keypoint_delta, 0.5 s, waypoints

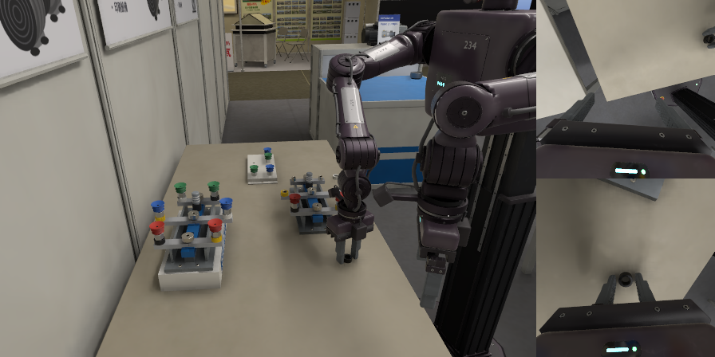R 193 595 763, 0 100 0, 91 0 42, 34. L 256 419 482, 0 100 0, 30 0 95, 110. Base. Camera 609, -1 44 90, 100 2 0

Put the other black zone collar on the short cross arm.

R500489500531500515470500486 L500500500500500500500500500
